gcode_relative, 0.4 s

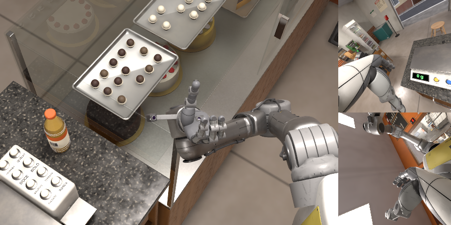R 299 -351 584, -6 -11 99, -8 99 11, 77, tips 11 4 134, 25 98 136, 6 98 135, -11 99 131. L 642 -54 394, 0 0 -100, -100 0 0, 104, tips 9 10 133, 25 -112 135, 6 -113 135, -11 -113 131. Camera 496 131 1422, -13 -49 -86, -98 20 4

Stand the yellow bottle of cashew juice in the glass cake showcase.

T1 G91 G1 X54.0 Y-50.1 Z-31.4 A24.1 B-0.8 C12.7 S77.3
